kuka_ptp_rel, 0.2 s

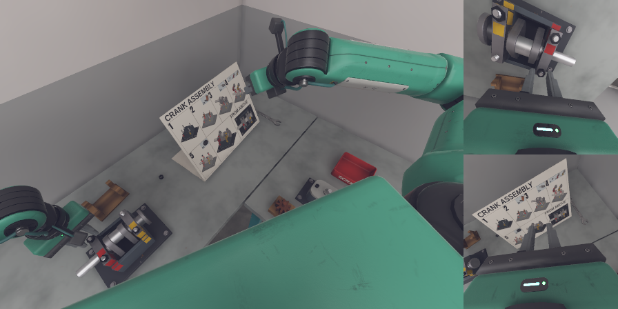R joints 84 69 -75 137 -123 76 61, 535 -260 356, 69 11 -71, 16 -99 0, 25. L joints 88 69 -112 136 -108 75 -73, 378 290 134, 0 1 -100, -60 80 0, 25. Torso joints 780. Base. Head -22 54. Camera 122 -28 681, 54 -22 -81, -37 -93 0

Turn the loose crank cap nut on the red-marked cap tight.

R: PTP_REL {A1 0.07, A2 0.00, A3 0.05, A4 -0.01, A5 0.11, A6 0.04, A7 -0.04}
L: PTP_REL {A1 -0.50, A2 0.29, A3 0.79, A4 0.24, A5 -0.16, A6 0.29, A7 24.92}
